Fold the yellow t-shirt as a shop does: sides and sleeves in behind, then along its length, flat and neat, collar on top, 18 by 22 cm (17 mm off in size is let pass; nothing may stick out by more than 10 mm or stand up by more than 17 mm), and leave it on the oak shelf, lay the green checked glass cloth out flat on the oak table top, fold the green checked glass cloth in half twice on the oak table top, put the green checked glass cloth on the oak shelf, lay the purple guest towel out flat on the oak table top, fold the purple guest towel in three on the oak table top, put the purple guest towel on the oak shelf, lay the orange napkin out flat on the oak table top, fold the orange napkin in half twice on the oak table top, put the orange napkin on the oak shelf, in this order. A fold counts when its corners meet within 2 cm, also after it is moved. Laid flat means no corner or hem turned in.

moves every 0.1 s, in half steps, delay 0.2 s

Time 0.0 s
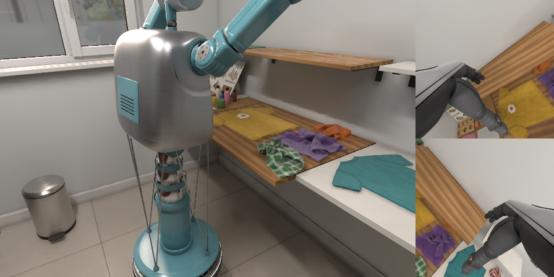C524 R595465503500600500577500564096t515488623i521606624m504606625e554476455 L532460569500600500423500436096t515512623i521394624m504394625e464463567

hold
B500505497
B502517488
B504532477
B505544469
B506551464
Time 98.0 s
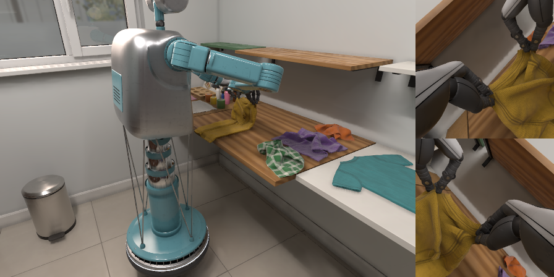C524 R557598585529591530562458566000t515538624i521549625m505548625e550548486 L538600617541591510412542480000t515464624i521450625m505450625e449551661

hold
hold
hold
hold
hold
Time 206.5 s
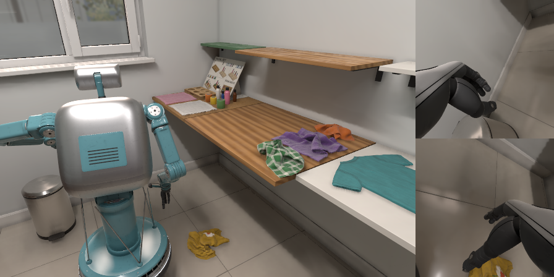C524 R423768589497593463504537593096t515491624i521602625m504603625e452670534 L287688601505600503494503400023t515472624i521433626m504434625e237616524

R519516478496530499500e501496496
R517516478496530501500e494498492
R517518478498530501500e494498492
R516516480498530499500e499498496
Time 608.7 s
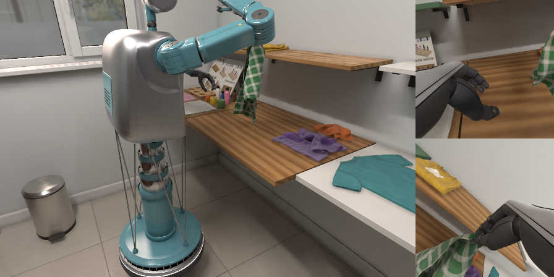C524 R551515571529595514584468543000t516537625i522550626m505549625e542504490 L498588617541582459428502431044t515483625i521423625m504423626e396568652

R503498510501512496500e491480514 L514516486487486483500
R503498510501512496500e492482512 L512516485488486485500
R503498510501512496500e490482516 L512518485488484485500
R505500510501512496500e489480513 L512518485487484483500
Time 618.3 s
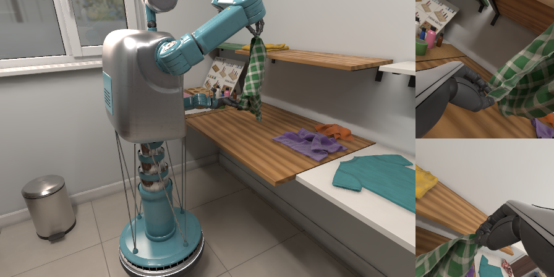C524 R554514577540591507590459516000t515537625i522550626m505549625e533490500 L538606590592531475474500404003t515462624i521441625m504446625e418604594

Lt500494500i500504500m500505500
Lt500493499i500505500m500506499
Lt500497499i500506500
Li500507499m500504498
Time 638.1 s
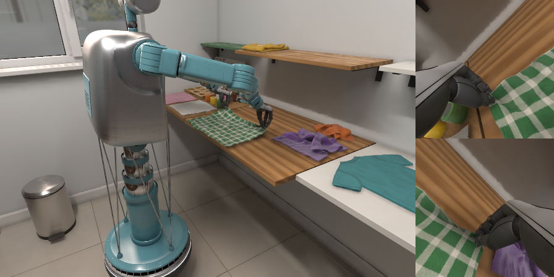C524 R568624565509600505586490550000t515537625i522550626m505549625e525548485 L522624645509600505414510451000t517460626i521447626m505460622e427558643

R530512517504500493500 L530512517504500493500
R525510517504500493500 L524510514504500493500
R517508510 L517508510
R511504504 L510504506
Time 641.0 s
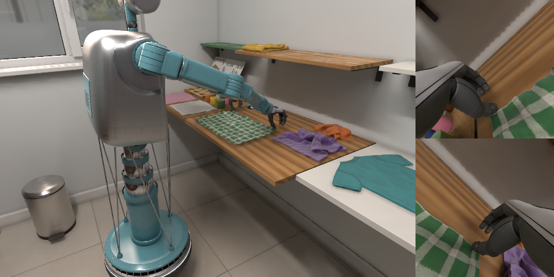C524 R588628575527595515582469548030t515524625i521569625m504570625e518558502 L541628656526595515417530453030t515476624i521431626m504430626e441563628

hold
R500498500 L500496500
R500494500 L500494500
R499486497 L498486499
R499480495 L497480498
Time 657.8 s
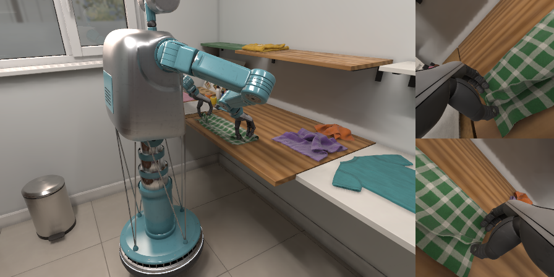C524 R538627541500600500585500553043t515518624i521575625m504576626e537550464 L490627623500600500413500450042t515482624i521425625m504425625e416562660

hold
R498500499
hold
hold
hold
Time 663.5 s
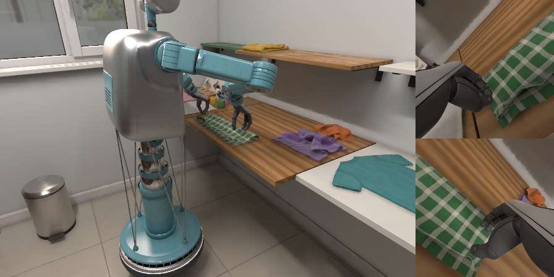C524 R533621550482598490585521549043t515518624i521575625m504576626e542545476 L487625621500600500413500450000t515458622i521446624m504446624e415561661

R500522500 L501520498t500502501
R498522499 L500520500
R498520499 L498520499
R498516499 L501516498
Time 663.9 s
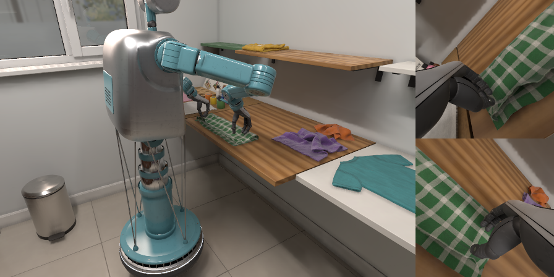C524 R533626550482598490585521549043t515518624i521575625m504576626e542548477 L488629621500600500413500450004t515463625i521443625m504443625e415563660

R500512500 L501510498e505500499
R500508500 L500506500
hold
hold
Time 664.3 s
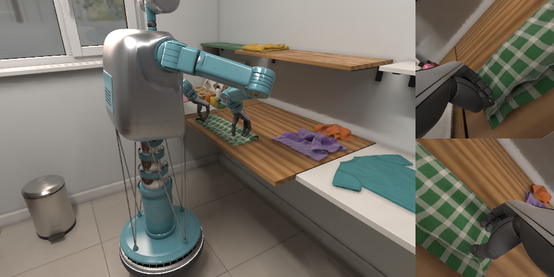C524 R533629550482598490585521549043t515518624i521575625m504576626e541550477 L488632620500600500413500450005t515463624i521443625m504443625e416565659

hold
R501500498 L498502499t500506500i500494500m500493500
R499500497 L497502498t500513500i500489500m500486500
R496500495 L495502497t500520499i500484500m500479499
R496500495 L494500499t500524499i500481500m500475499
R496500495 L493500496t500522498m500480498
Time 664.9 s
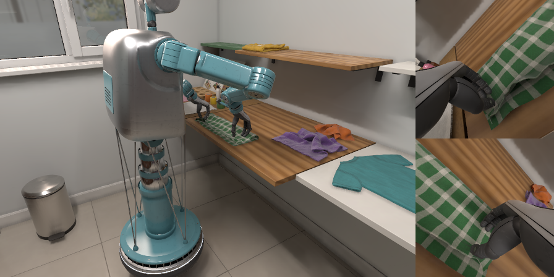C524 R533630550482598490585521549043t515518624i521575625m504576626e541550477 L487632620500600500413500450014t515467624i521439625m504438625e416565659

R496500495 L495500497t500514499i500490500m500492500
R494500494 L495500497t500502500i500499500m500498501
R494500494 L495500497t500483500i500509499m500506501
R496500495 L493502496t502467496i500519497m500510500
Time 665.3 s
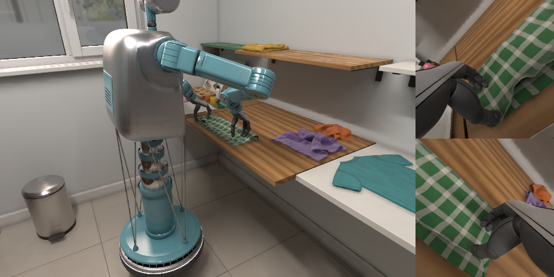C524 R532630549482598490585521549043t515518624i521575625m504576626e541550476 L486632620500600500413500450060t515492623i521420625m504414623e415565659

R496500495 L493502496t503458489i499525494m500514498
R496500495 L493500496t503470491m500512498
R496500495 L495500497t501489497i500509498m500509499
R496500495e502494501 L495500497t499503503i500502501m500504501
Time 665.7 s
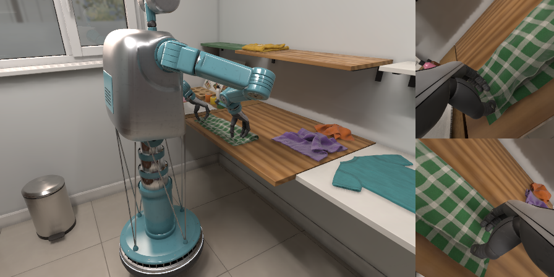C524 R531629548482598490585521549043t515518624i521575625m504576626e540550475 L485632619500600500413500450018t517464620i521437622m504423624e414565659

R496500495 L495500497t499507504i500500502
R497500498 L495500497t499508504
R497500498 L497500498t499507503i500499502m500501501
Lt499505502i501498501m500500501
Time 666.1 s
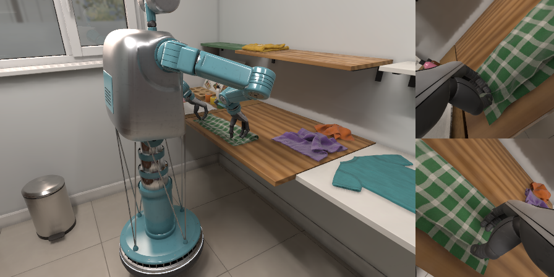C524 R530629547482598490585521549043t515518624i521575625m504576626e541550475 L483632618500600500413500450006t517458620i520442623m504431624e414565659

Lt499504502i501498501
hold
Lt500502501
Lm500501500
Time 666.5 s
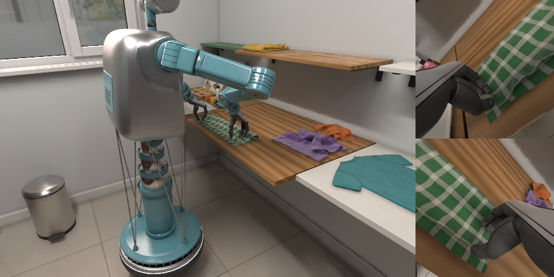C524 R530629546482598490585521549043t515518624i521575625m504576626e541550475 L483632618500600500413500450014t515465623i521440624m504431625e413565659

Lt500502500
R500498500 L500498500
R500494500 L500496500
R501488498 L500488500499500502500i500499501
R501482498 L500482500498500503500
R501476498 L502478501498500503500t500505501i500494501
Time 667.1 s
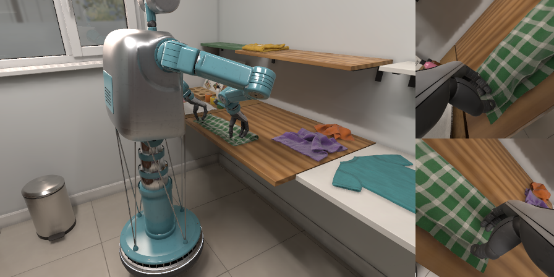C524 R530629546482598490585521549043t515518624i521575625m504576626e541550475 L483632618499600500413499450017t515468624i521439625m504432625e413565659

R501472498 L501474503497500505500t500511501i500489500m500495501
R501472498 L500472504497500505500t500515501i500485500m500490501
R502472497500498500500 L500472504497502505500
R504472489501494498500 L499470506497506505500
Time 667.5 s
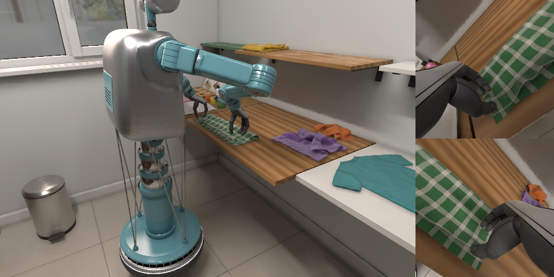C524 R530623546482598490585521549043t515518624i521575625m504576626e541547473 L483627618496600498413496450029t515475625i521431626m504430625e414563660

R509470480501490498500 L499466513497510505500
R513470473502486497500 L499464518497514505500e487460518
R515470469502482497500 L499462522498518503500e484456516
R516472468502480497500 L500462525500520504500
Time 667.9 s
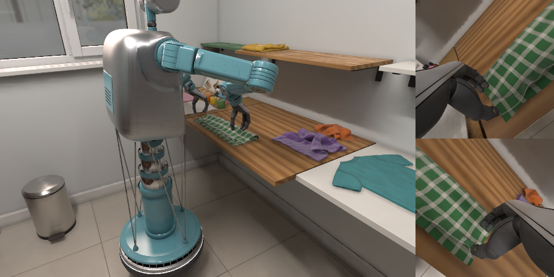C524 R531617543484598490582519554043t515518624i521575625m504576626e541544469 L483620620492600496411491455046t515484625i521422626m504422626e413558662

R514472467504480498500 L499462522499518506500
R513474468504484498500 L500466521497516505500
R513478473502486497500 L499472518498514503500
R510486483502490497500 L499480513499510502500
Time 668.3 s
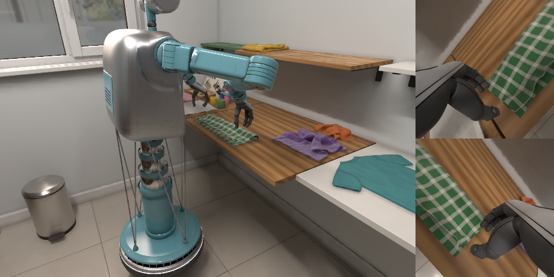C524 R535611536488599490574516565043t515518624i521575625m504576626e538538457 L482612625488599496406488468046t515484625i521422626m504422626e409549665

R506492490501494498500 L500488509499506502500
hold
hold
hold
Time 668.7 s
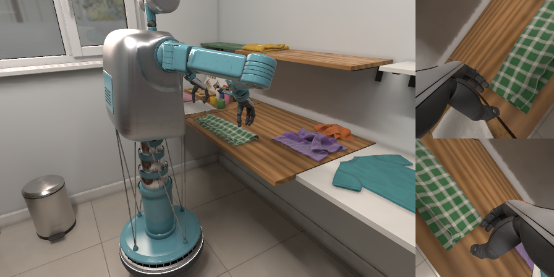C524 R537608533490599490570514570043t515518624i521575625m504576626e534536450 L482608628487599496404486474046t515484625i521422626m504422626e406545666

R497502501 L500502496t500498500i500502500m500502500
R494506503e505496507 L500506491500498500500
R489512507500498500500 L501512482500496500500i500502500
R484516512 L501518473500494500500
R479524513 L504522465500494500500
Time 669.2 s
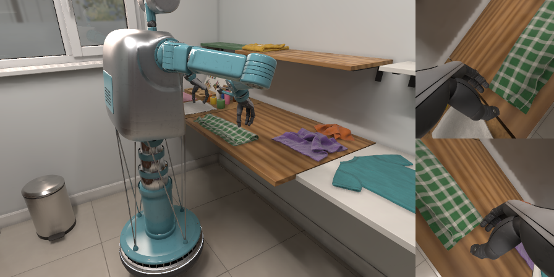C524 R536609533490599490570514570043t515518624i521575625m504576626e535535451 L482608627486599496405486474044t515483625i521424626m504424626e407546666

R475526516500498500500 L505524459500492500500
R475526516500496500500 L503526458500492500500
R475526516 L503526458500492500500
R474526517500498500500 L505526459500492500500
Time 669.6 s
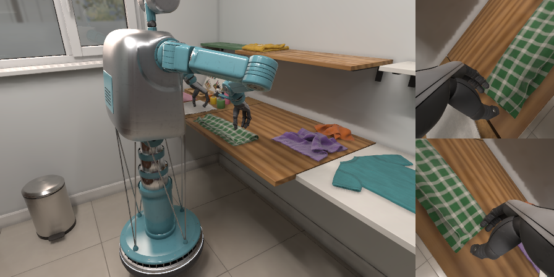C524 R532613536490599490569514571043t515518624i521575625m504576626e537538455 L483613620487599496406486469043t515482625i521424626m504424626e413551665

R474526517500498500500 L505528459500492500500e538532482
R475526516500498500500 L503526458500492500500e536530481
R476526514500498500500 L502526460500492500500e532532479
R479524513500498500500 L503526467500492500500
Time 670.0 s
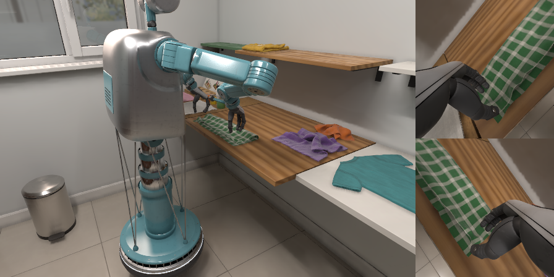C524 R526619539491599490568514572043t515518624i521575625m504576626e538543461 L484619611487599495408486464042t515482625i521424626m504424626e420559661

R483524509500498500500 L503524474
R490524506 L501522482500498500500
R494522503 L500522488
R496522502 L500522491
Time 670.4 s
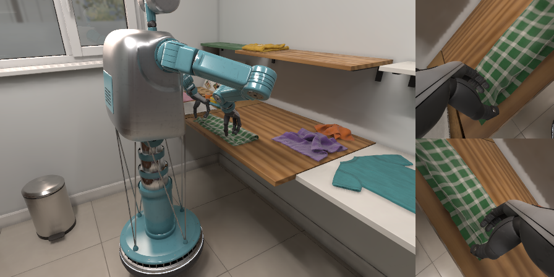C524 R522624542491599490567514573043t515518624i521575625m504576626e539548466 L484624604487599494410486459042t515482625i521424626m504424626e426565657

R497520501 L501520494
R498518499e500504504 L500520496
R500516500 L500516496
R499510502 L500510496
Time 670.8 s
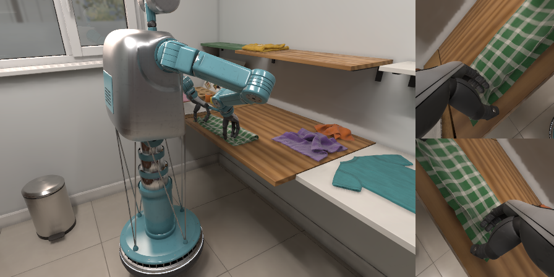C524 R521629542491599490567514573043t515518624i521575625m504576626e538551467 L484629602487599494410486459042t515482625i521424626m504424626e427568655

R500508500 L501506498
hold
L500502500
hold
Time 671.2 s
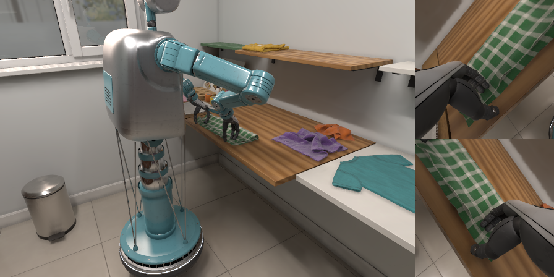C524 R521631543491599490567514573042t515518624i521575625m504575625e538552468 L485631601487599494410486459042t515482625i521424626m504424626e427569654

hold
R500498500m499500500 L500496500
R500492500 L499492502
R501484498 L499484502
R501478498 L498478503
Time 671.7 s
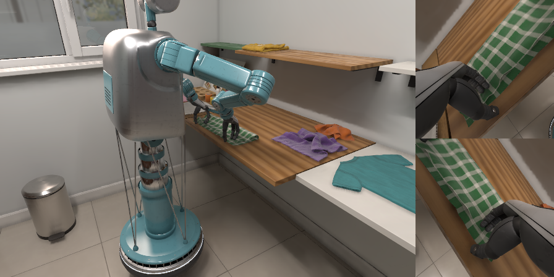C524 R521631542491599490567514573042t515518624i521575625m504575625e538552468 L484631601487599494410486459042t515482625i521425626m504424626e427569654

R504478498m501500500 L498478508
R505480496 L498480512
R510488490 L493488524
R515494486 L489494531
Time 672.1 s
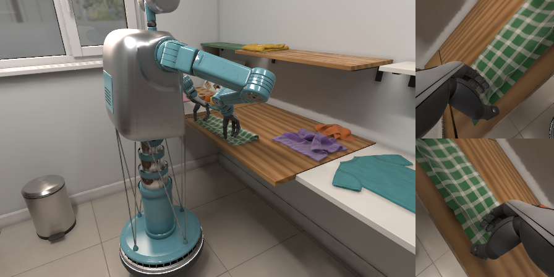C524 R521627542491599490567514573042t515518624i521575625m504575625e539550467 L484627602487599494410486459042t515482625i521425626m504424626e426568655

R518498485 L487498539
R519500483 L486500540e468474521
R518500480 L488500541e469472519
R517500482 L487500539
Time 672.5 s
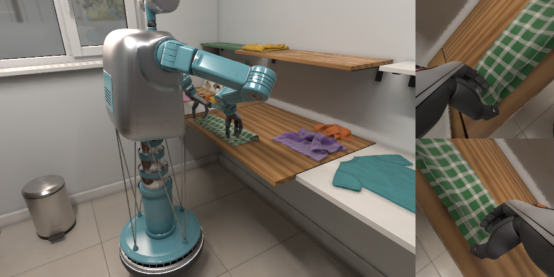C524 R524626539491599490567514573042t515518624i521575625m504575625e538547463 L482625609487599494410486459042t515482625i521425626m504424626e421564658

R515502486 L488504533
R512508486 L490508526
R509514492 L495514518
R505520496 L498518508
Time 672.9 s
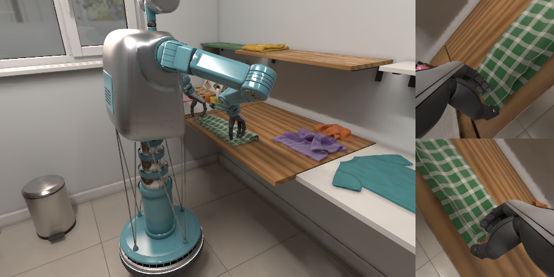C524 R528626535491599490567514573042t515518624i521575625m504575625e537546458 L479626617487599494410486459042t515482625i521425626m504424626e414559662

R501522498e502504504 L498522503
R499520497 L499520502
R501514498 L499514502
R501510498 L500510500
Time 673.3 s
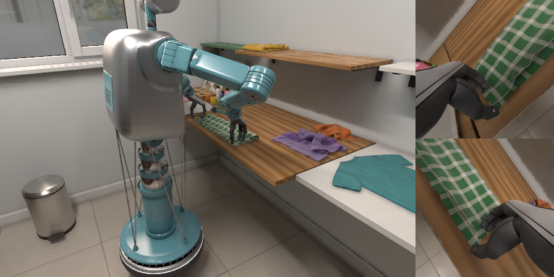C524 R529630534491599490566514573042t515518624i521575625m504575625e536546458 L479630619487599494410486459042t515482625i521425626m504424626e412559662

R500504500
hold
Rm499501500
hold
hold
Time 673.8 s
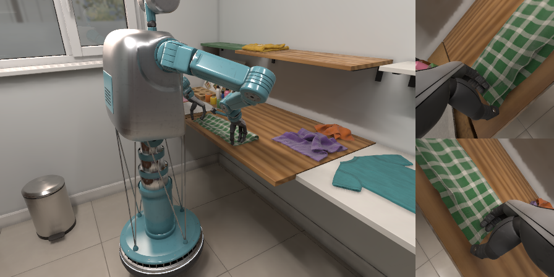C524 R529631534491599490567514573042t515518624i521575625m504575625e536547458 L479631619487599494410486459042t515482625i521425626m504425626e412560661

R501500498i500501500 L500498500
R501496498 L500494500m500500499
R500488500 L500488500
R500480500 L499480502
R500474500 L499474502m500500501
R503470499 L501472503m500500501
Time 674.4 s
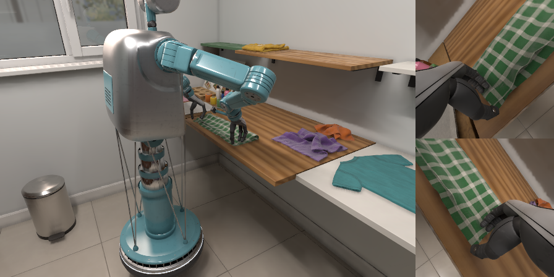C524 R529630534491599490567514573043t515518624i521576625m504576625e536547458 L479629619487599494410486459042t515482625i521425626m504425625e412560662

R505468499 L503468506500502500500
R510466499500502500500 L504466509500506500500
R514462499 L505462515500510500500
R518460496500504500500 L509460521500512500500
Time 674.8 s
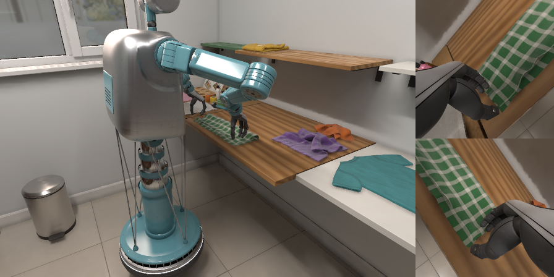C524 R530623534491599490567514573043t515518624i521576625m504576625e536544456 L479623620487599494410486460042t515482625i521425626m504425626e411557663

R521458496e498470487 L510458522500512500500e490462513
R518458496500504500500 L510458522500512500500
R518462496 L509462521500512500500
R517468498500504500500 L508468518500512500500
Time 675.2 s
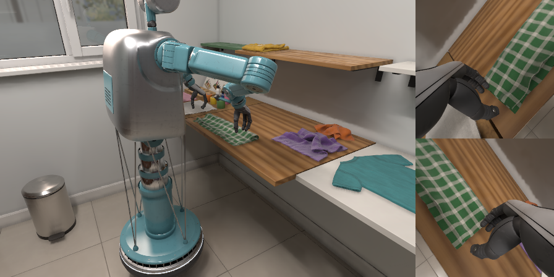C524 R533615533491599490568513572043t515518624i521576625m504576625e535539453 L481614624487599496406486468042t515482625i521425626m504425626e409550665

R513478498 L505478515500508500500
R506488497 L504488509
hold
R502498501
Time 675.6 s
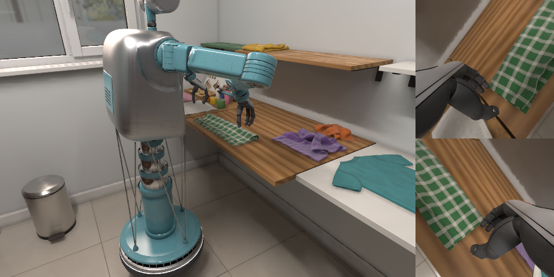C524 R536609533490599491570514570043t515518624i521576625m504576625e535535451 L482608627487599496404486474042t515482625i521425626m504425626e407545666

L500500500
hold
hold
Re496514495
Re490532490
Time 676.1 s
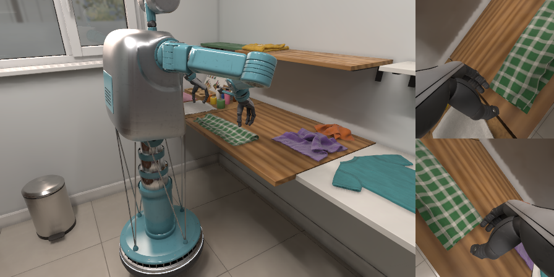C524 R537608533490599490570514570043t515518624i521576625m504576625e535534450 L482608628487599496404486474042t515482625i521425626m504425626e406545666

Re488536489
Re487536490
Re485538489
Re484540491
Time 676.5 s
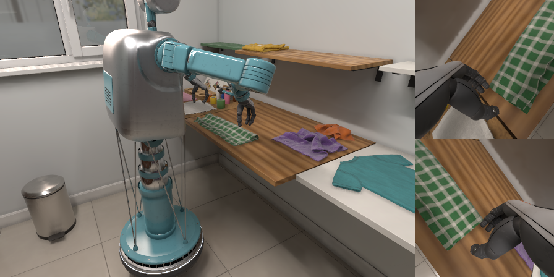C524 R537608533490599490570514570043t515518624i521576625m504576625e533539449 L482608628487599496404486474042t515482625i521425626m504425626e406545666

Re485538494
Re484538496
Re481540496
Re480540498
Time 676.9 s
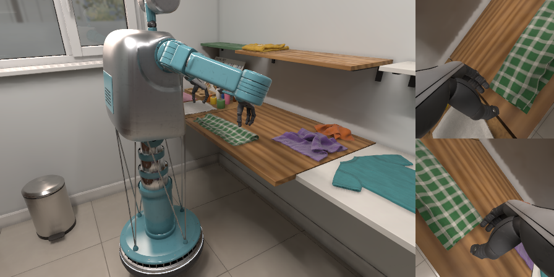C524 R537608533490599490570514570043t515518624i521576625m504576625e530548447 L482608628487599496404486474042t515482625i521425626m504425626e406545667

Re479542500
Re478544502
Re476548502
Re474550506
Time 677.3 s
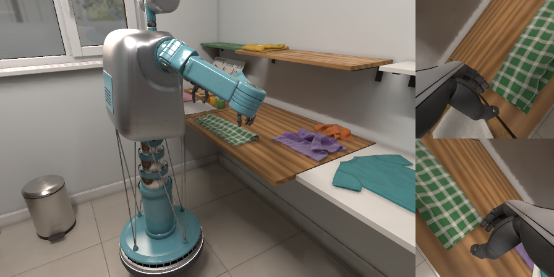C524 R537608533490599490570514570043t515518624i521576625m504576625e526556446 L482608628487599496404486474042t515482625i521425626m504425626e406545666

Re470554508
Re467556513
Re464558519
Re459560523
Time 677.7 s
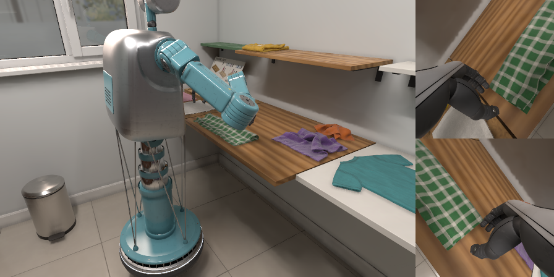C524 R537608533490599491570514570043t515518624i521576625m504576625e520567447 L482608628487599496404486474042t515482625i521425626m504425626e406545667

Rt500505500i500495500m501495500e467546518
R501502498501496498500
R505504496504490498500t500505500m500495500
R511508493509484496500m500499500
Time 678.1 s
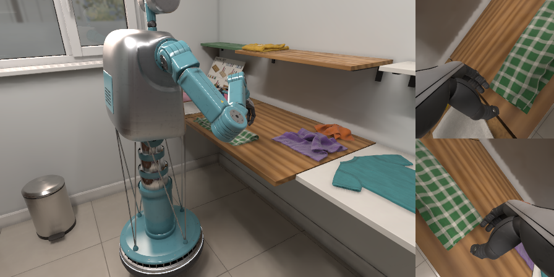C524 R537608533490599491570513570041t515519624i521575625m504575625e512578451 L482608628487599496404486474042t515482625i521425626m504425626e406545666

R515510490513480494500t501513497i500492498m500496499
R517510487516476493500t500502500i500499500m500499500
R518512485517474491500t500509498i500494499m500496499
R518512485517474491500t499495501i500503501m500501501
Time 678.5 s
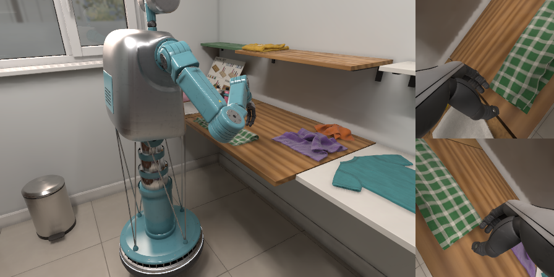C524 R539610531494600496562507578029t516526624i521569625m504570625e510575445 L482608628487599496404486474042t515482625i521425626m504425626e406545666

R519512488517472491500
R519512488517472491500
R519512488517474491500
R520512486516474493500e499472481
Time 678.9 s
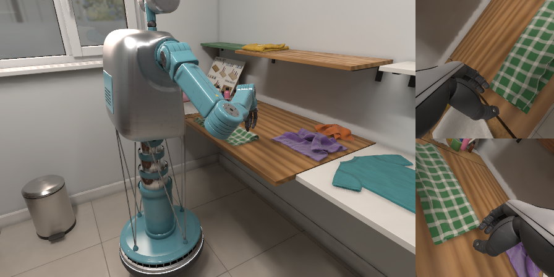C524 R543612529500600507546494589026t515527624i521568625m504569625e508567436 L482608628487599496404486474042t515482625i521425626m504425626e406545666

R519512488516474493500e502476488
R519512490517474494500
R516514496517472494500
R511516504518472496500
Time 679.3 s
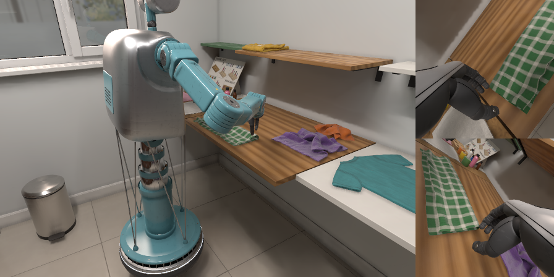C524 R547615526503598519527481594029t515525624i521569625m504569626e508561432 L482608628487599496404486474042t515482625i521425626m504425626e406545666

R507518511519474499500
R507520516518474501500
R505520519518472501500
R503520520518472501500
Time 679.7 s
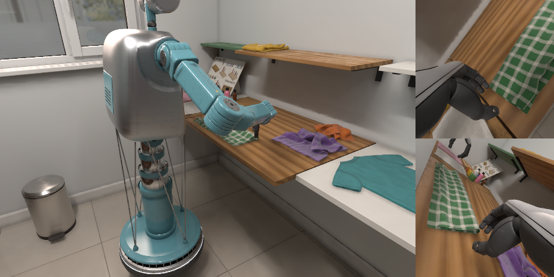C524 R550618527500594533508467594029t515525624i521569625m504569626e507565434 L482608628487599496404486474042t515482625i521425626m504425626e406545666

R505518519518472501500
R506518517517472503500
R505520519517474503500
R505522519517474503500
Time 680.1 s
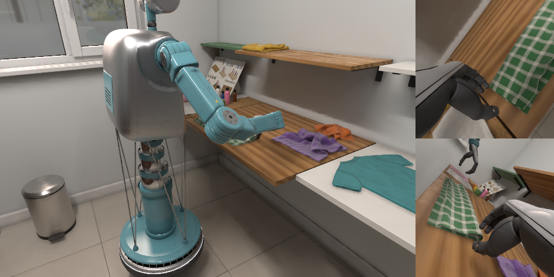C524 R550622532491589544489455589029t515525624i521569625m504569626e508576444 L482608628487599496404486474042t515482625i521425626m504425626e406545666

R505520519517474503500
R504518516515476502500
R504514514512482500500
R502508508507490499500
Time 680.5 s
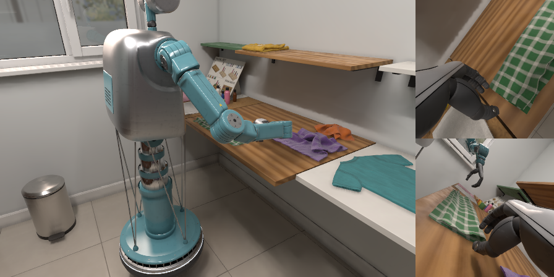C524 R551626536480582553474443578029t515525624i521569625m504569626e513582458 L482608628487599496404486474042t515482625i521425626m504425626e406545666

R501504503502494501500
hold
R500500500500500500500
R500500500
